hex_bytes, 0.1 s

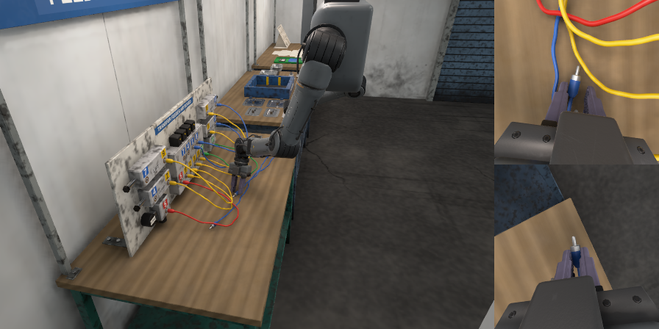R 259 812 1775, 18 92 35, 88 0 -47, 14. L -62 854 1262, -17 93 -33, -89 0 47, 28. Base. Camera 871, -1 49 87, 100 2 0

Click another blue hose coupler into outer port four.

800800800800800800FEE80F7ED814800800800B34800800800
